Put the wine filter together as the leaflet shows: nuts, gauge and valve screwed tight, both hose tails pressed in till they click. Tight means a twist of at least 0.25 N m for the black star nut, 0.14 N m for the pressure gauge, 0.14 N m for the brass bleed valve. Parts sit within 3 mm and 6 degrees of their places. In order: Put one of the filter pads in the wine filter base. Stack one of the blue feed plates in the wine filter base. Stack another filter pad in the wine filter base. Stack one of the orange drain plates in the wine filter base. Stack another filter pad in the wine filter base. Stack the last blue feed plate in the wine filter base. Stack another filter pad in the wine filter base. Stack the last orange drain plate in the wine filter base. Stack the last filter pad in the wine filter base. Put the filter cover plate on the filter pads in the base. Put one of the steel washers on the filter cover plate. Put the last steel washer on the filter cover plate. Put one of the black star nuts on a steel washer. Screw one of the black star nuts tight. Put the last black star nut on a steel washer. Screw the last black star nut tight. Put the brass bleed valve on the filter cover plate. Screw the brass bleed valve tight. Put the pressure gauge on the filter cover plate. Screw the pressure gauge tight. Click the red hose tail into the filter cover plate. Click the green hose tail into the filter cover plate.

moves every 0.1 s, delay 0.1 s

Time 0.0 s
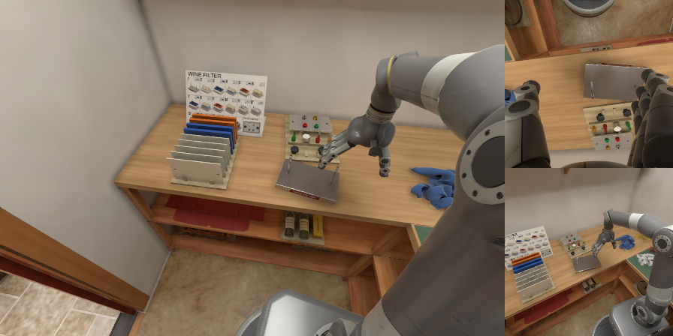C549 R579623362500600500405500532152t500408676i530590678m500590678r470590678e554526270 E519548

hold
R500499500
R500495500e500495500
R500489500e500489500
R500485500e500484500
R500482500e500481500
R500477500e500479500
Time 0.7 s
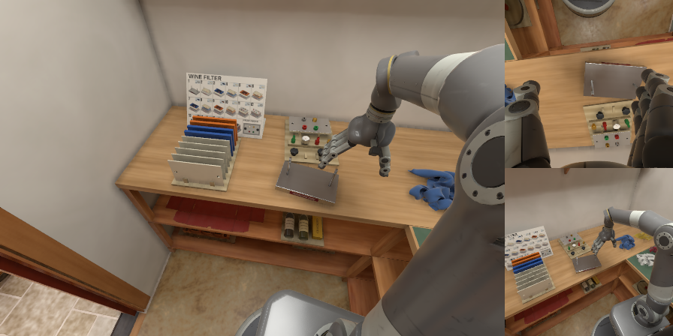C549 R579622362500600500405500532152t500408676i530590678m500590678r470590678e554526270 E519548

R500473500e500479499
R500476500e500480499
R501480499e500480500
R500481500e500480500
R500480500e500480500
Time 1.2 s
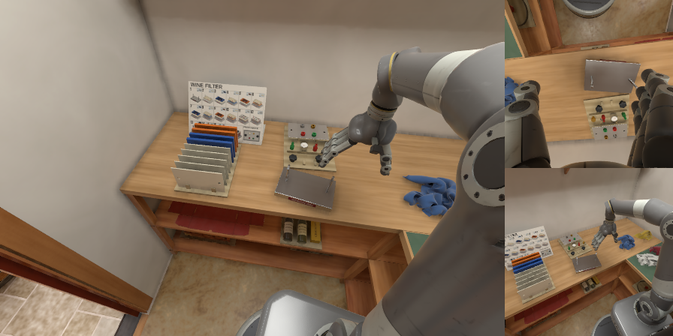C549 R579621362500600500405500532152t500408676i530590678m500590678r470590678e554526270 E519548

R500481500e500480500
R500480500e500480500
R500481500e500480500
R500480500e500480500
R500481500e500480500
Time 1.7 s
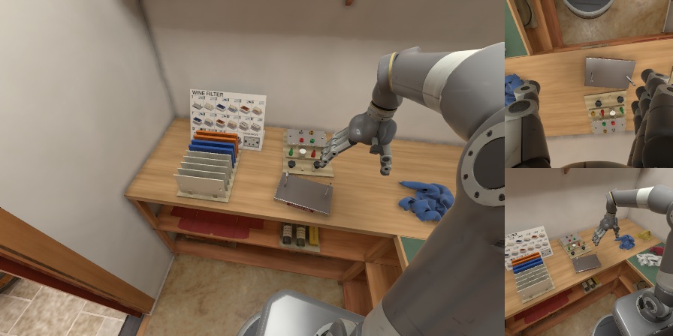C549 R579621362500600500405500532152t500408676i530590678m500590678r470590678e554526270 E519548

R500480500e500480500
R500479500e500480500
R500479500e500480500
R500480499e500480500
R500481499e500480500
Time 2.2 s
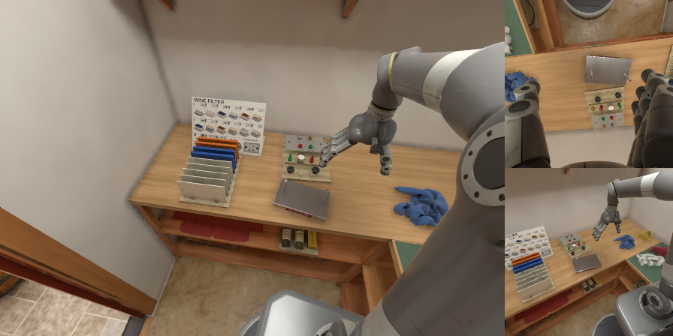C549 R579621362500600500405500532152t500408676i530590678m500590678r470590678e554526270 E519548

R500481500e500480500
R500480500e500480501
R500480500e500480501
R500480500e500480500
R500482500e500480501
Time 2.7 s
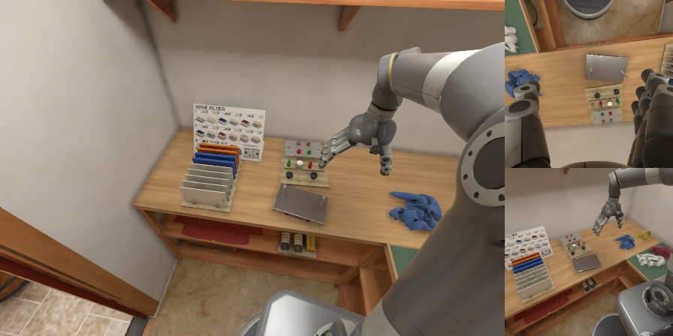C549 R579621362500600500405500532152t500408676i530590678m500590678r470590678e554526270 E519548

R501486500e500480502
R500490500e501485501
R500495500
hold
hold
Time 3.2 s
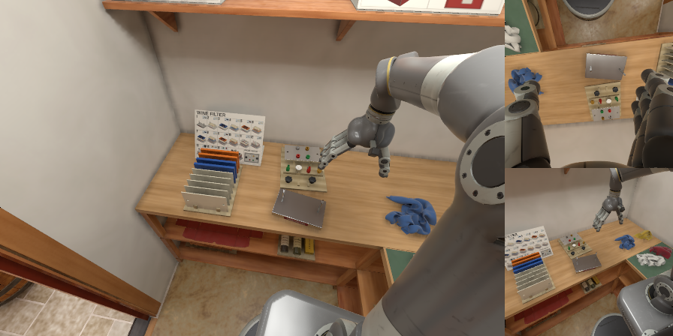C549 R579623362500600500405500532152t500408676i530590678m500590678r470590678e554526270 E519548

hold
hold
B499500501
B497500509
B492500521
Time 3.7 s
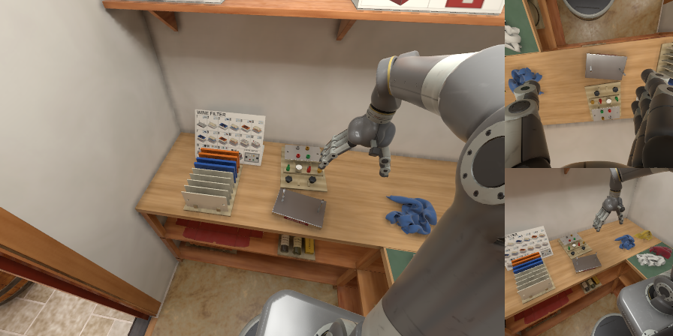C549 R579623362500600500405500532152t500408676i530590678m500590678r470590678e554526270 E519548

R498499500 B486500534
B482499545
B478499555
R499500499 B475499562
B472498569
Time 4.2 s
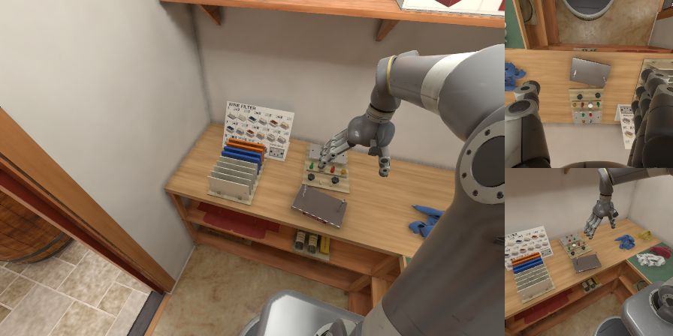C549 R579623362500600500405500532152t500408676i530590678m500590678r470590678e556526271 E519548

R499499499 B470498574
B470498573
B471498573
B472498570
B473498564
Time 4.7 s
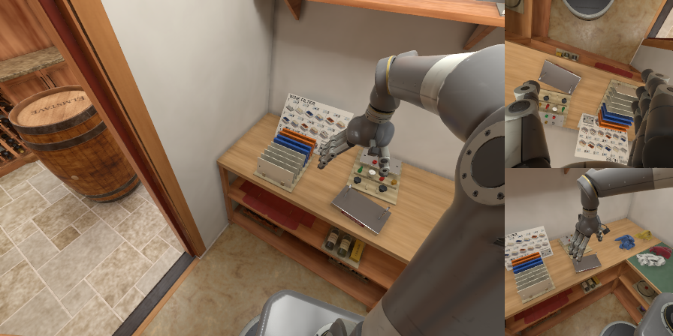C549 R579623362500600500405500532152t500408676i530590678m500590678r470590678e556526271 E519548

B476499557
B480499548
B485499538
R502500501 B490499526
R502500501 B495500513
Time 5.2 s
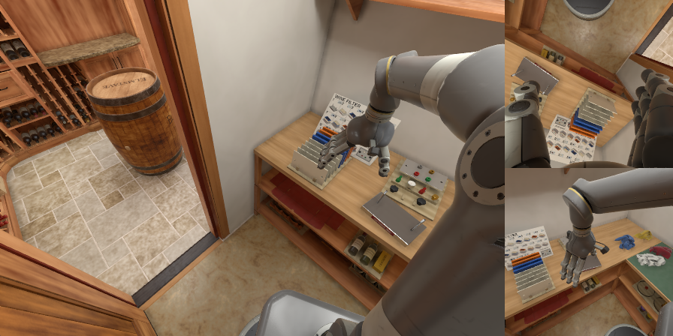C549 R579623362500600500405500532152t500408676i530590678m500590678r470590678e555526271 E519548

R503500500
B499500501
B499500502
B498500504
R499500500 B498500507
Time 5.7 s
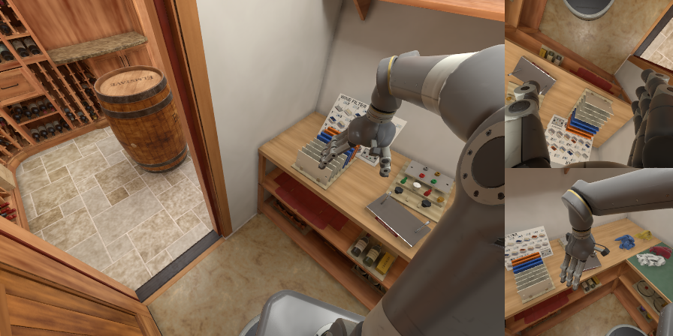C549 R579623362500600500405500532152t500408676i530590678m500590678r470590678e554526270 E519548

B497500508
B497500509
B496500510
B495500511
B495500512
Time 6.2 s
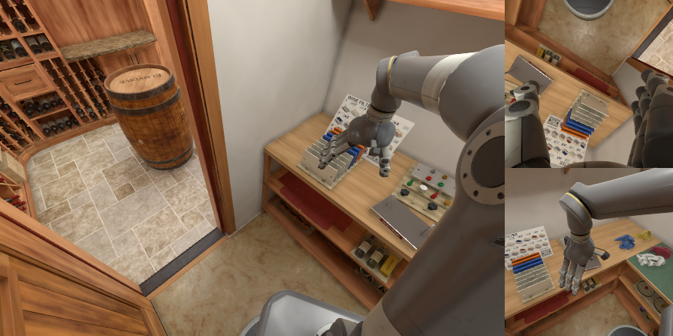C549 R579623362500600500405500532152t500408676i530590678m500590678r470590678e555526270 E519548

B495500514
B494500515
B494499515
B494499515
B493499516
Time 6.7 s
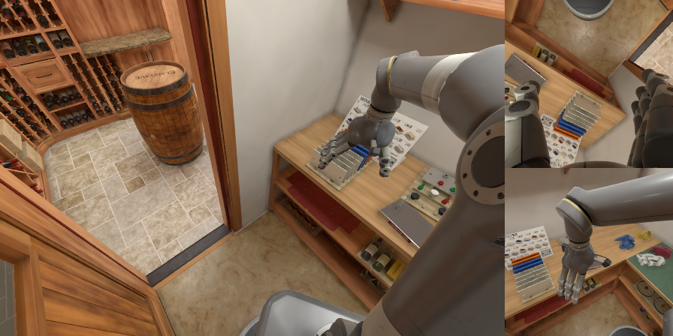C549 R579623362500600500405500532152t500408676i530590678m500590678r470590678e555526271 E519548

B493499516
B493499517
B493499517
B493499517
B493499516
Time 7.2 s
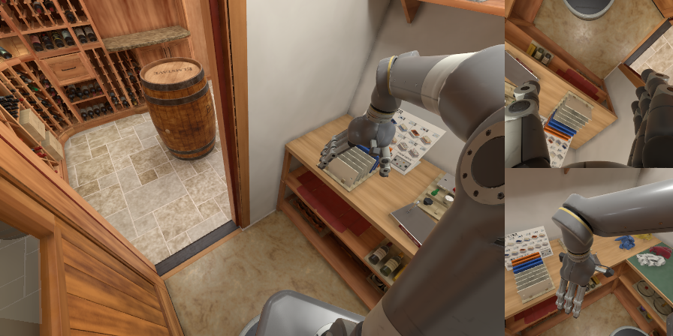C549 R579623362500600500405500532152t500408676i530590678m500590678r470590678e555526271 E519548

B493499516
B494499516
B494499516
B494499515
B494499514
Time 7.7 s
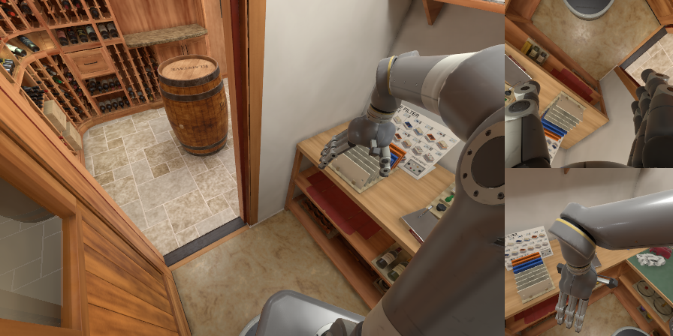C549 R579623362500600500405500532152t500408676i530590678m500590678r470590678e555526270 E519548

B494499514
B495500513
B495500511
B496500511
B496500510
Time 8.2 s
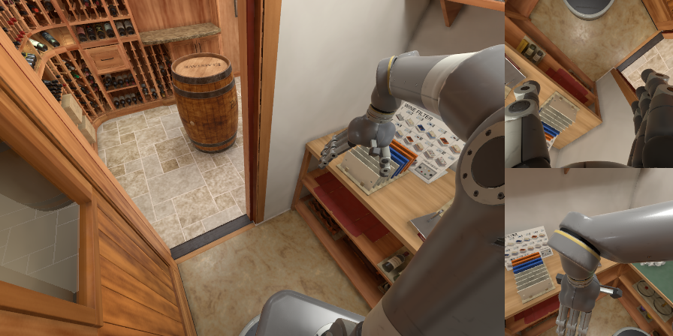C549 R579623362500600500405500532152t500408676i530590678m500590678r470590678e555526270 E519548

B497500509
B497500507
B498500506
B499500504
hold
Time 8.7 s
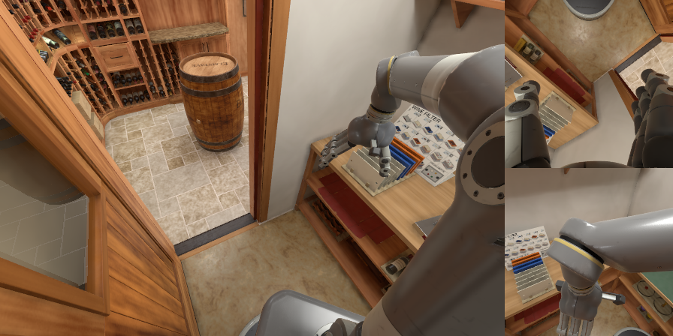C549 R579623362500600500405500532152t500408676i530590678m500590678r470590678e554526270 E519548

B499500502
hold
hold
hold
hold
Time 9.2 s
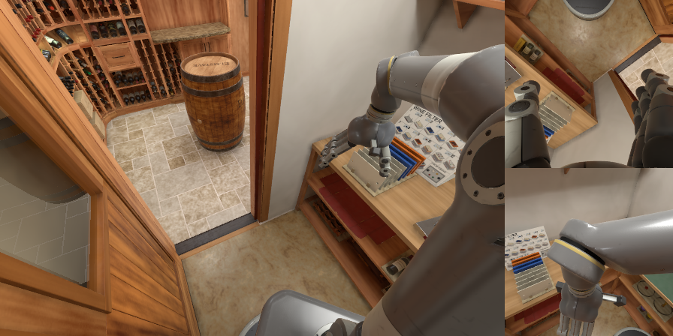C549 R579623362500600500405500532152t500408676i530590678m500590678r470590678e554526270 E519548

hold
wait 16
E498500
E483498
E455494
E421489
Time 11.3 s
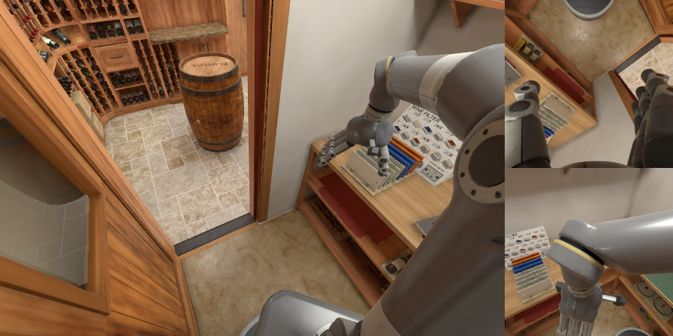C549 R577623363500600500405500530152t500408676i530590678m500590678r470590678e554526271 E518548

E391485
E372483
E368482
E379483
E404487
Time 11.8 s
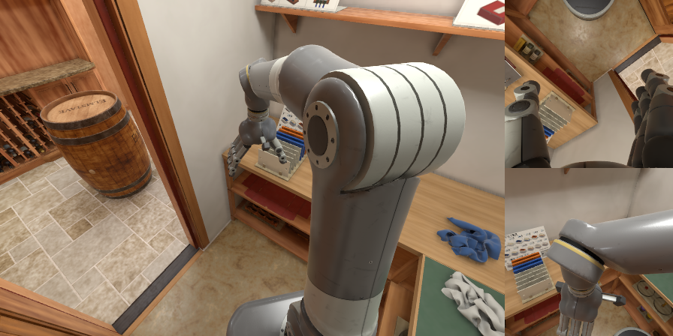C544 R493624382500600500403500474152t500408676i530590678m500590678r470590678e523528292 E485544

E439492
hold
hold
hold
hold
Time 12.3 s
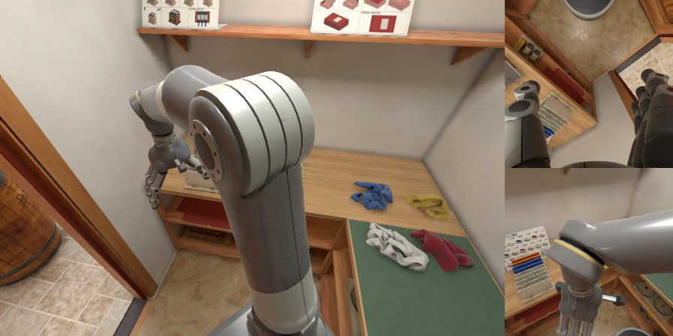C541 R441625370500600500418500443152t500408676i530590678m500590678r470590678e500529295 E466541

hold
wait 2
B504500499
B511500498
B520500497
B529500495
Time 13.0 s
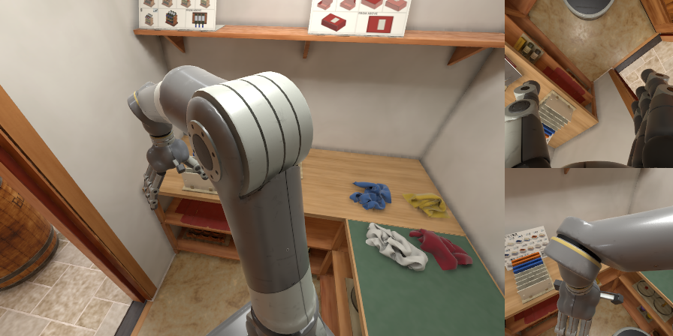C541 R440625370500600500418500443152t500408676i530590678m500590678r470590678e500529295 E465541

B538500494
B545500492
B552500491
B557500489
B562499487
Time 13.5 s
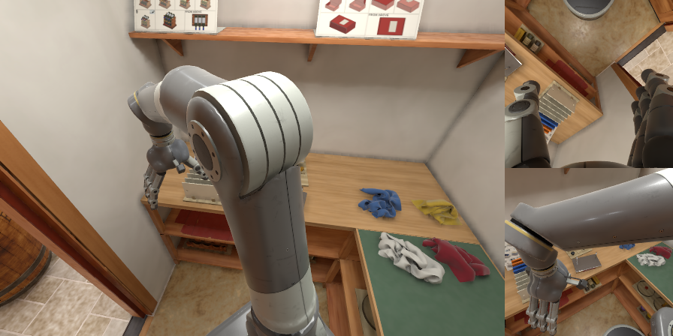C541 R441625370500600500418500443152t500408676i530590678m500590678r470590678e501529293 E465541

B565499486
B567499488
B567499487
B567499487
B565499488
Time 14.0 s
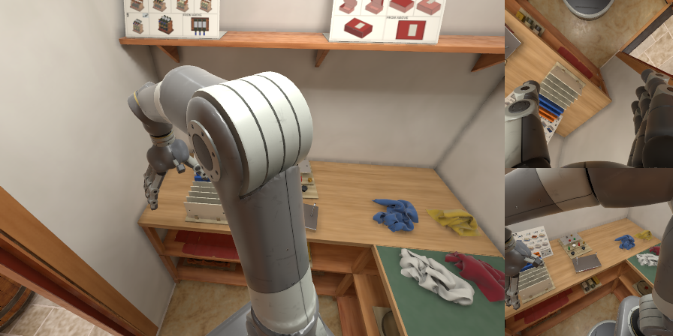C541 R441625370500600500418500443152t500408676i530590678m500590678r470590678e502529292 E465541

B561499488
B557499489
B552500490
B545500492
B537500492
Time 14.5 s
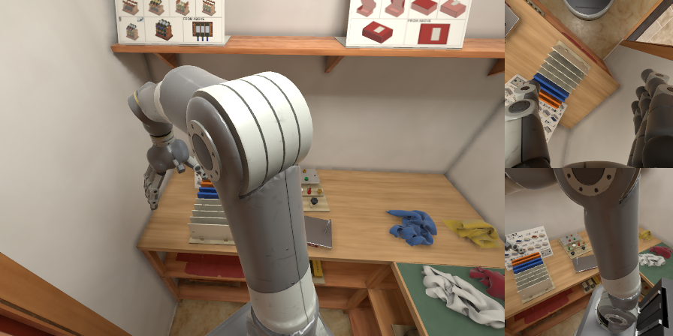C541 R441626370500600500418500443152t500408676i530590678m500590678r470590678e500529295 E465541

B529500493
B520500495
B511500497
hold
hold
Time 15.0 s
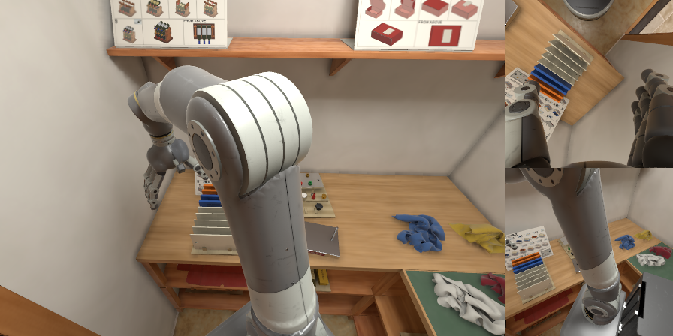C541 R441626370500600500418500443152t500408676i530590678m500590678r470590678e500529295 E465541

hold
hold
hold
hold
hold
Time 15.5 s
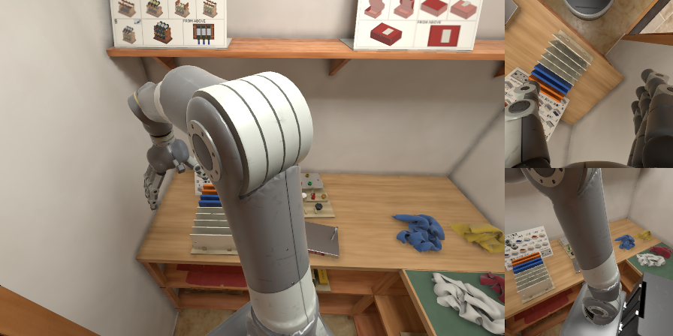C541 R441626370500600500418500443152t500408676i530590678m500590678r470590678e500529295 E465541

R505501512502515499500t500507500i500493500m500493500r500493500
R510504525503530498500t500512500i500488500m500488500r500488500
R512515532503534498500t500511500i500489500m500489500r500489500
R513527534503534499500t500509499i500490499m500490499r500490499
R513534533502534500500t500507499i500489499m500489499r500489499
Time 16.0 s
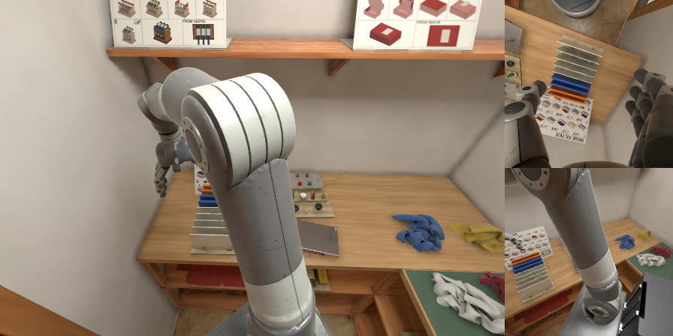C541 R445630381503600503402504482135t500419677i530578679m500578679r470578679e497531300 E465541

R513537532502535501500t500506500i500489500m500489500r500489500
R513540532502535502500t500507500i500488500m500488500r500488500
R513542530502534502500t500507500i500487500m500487500r500487500
R512544529502534502500t500508499i500488500m500488500r500488500
R511545528502534502500t500509499i500488500m500488500r500488500
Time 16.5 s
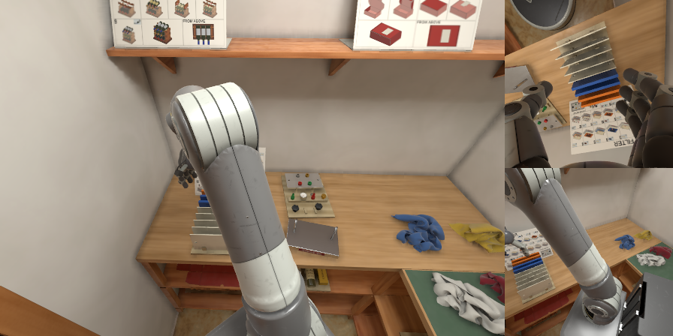C541 R452652398504600502412502548106t500429676i530559678m500559678r470559678e488539314 E465541

R510546526502534502500t500509499i500488500m500488500r500488500
R510547524501534502500t500510500i500488500m500488500r500488500
R509548521501534502500t500511500i500488500m500488500r500488500
R507549519501534503500t500512500i500488500m500488500r500488500
R505549516501534503500t500511500i500488500m500488500r500488500
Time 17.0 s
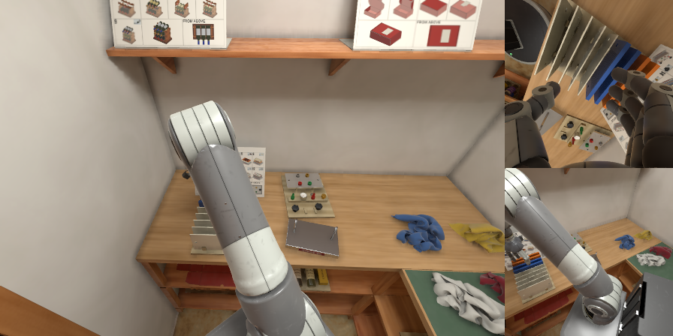C541 R457678411503600501461500592075t500443676i530541678m500541678r470541678e478552330 E465541

R505549513500532502500t500512500i500488500m500488500r500488500
R503544507500522502500t500512500i500488500m500488500r500488500
R501536503501511502500t500512500i500488500m500488500r500488500
R500520500t500512500i500488500m500488500r500488500
R500507499t500512500i500495500m500495500r500495500
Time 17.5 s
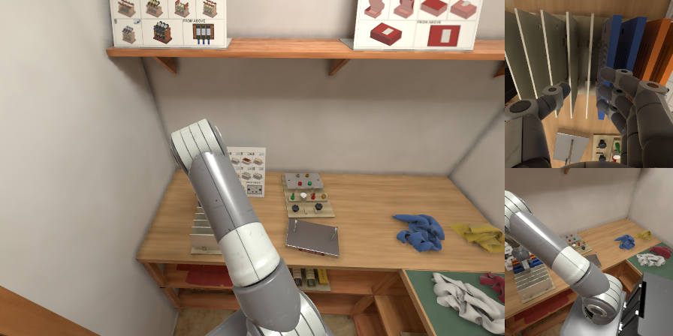C541 R459701416500600499502501600041t500459676i530523678m500523678r470523678e472568342 E465541

R500500499501500500500t500512500i500495500m500495500r500495500
Rt500512500
Rt500512500
Rt500502499i500498499m500498499r500498499
Rt500502500i500499500m500499500r500499500
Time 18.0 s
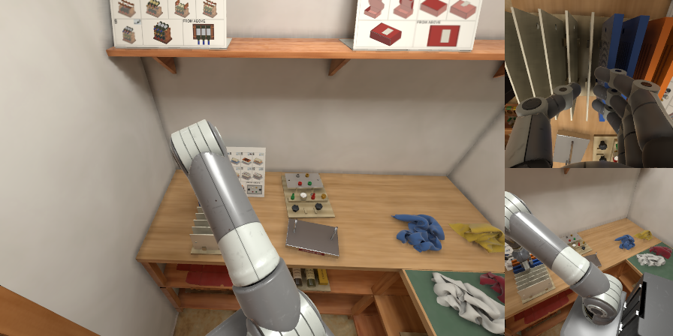C541 R459702416500600500502500600017t500476676i530517678m500517678r470517678e472568342 E465541

Rt500503499i500498499m500498499r500498499
R500504500t500511497i500495499m500495499r500495499
R500511501t500504500i500501500m500501500r500501500
R500514501t500501500i500501500m500501500r500501500
R501513500t500505498i500498499m500498499r500498499
R501509499t500499500i500500501m500500501r500501500
